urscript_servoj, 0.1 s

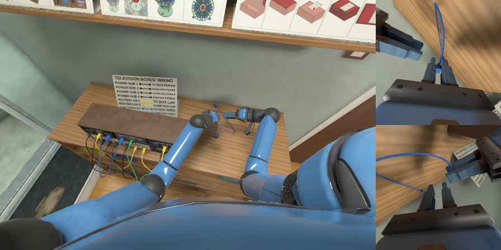R joints 34 10 93 54 -92 -18, 543 -312 141, 53 61 -58, -8 72 69, 21. L joints -43 22 77 7 -50 44, 550 -246 132, 49 -58 -65, 12 78 -61, 17. Torso joints 702. Base. Camera 97 -12 833, 52 -9 -85, -17 -99 0
servoj([0.5957, 0.1716, 1.6288, 0.9383, -1.6107, -0.3072]) # right
rq_move(198) # right
servoj([-0.7443, 0.3845, 1.3436, 0.1226, -0.8730, 0.7747]) # left
rq_move(209) # left
set_torso([0.702])
set_base([0.000, 0.000, 0.0000])

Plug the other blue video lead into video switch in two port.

servoj([0.5355, 0.2216, 1.6027, 0.7961, -1.5826, -0.3139]) # right
rq_move(171) # right
servoj([-0.7024, 0.4179, 1.4308, 0.0165, -1.1312, 0.7699]) # left
rq_move(255) # left
set_base([0.000, 0.000, -0.0001])
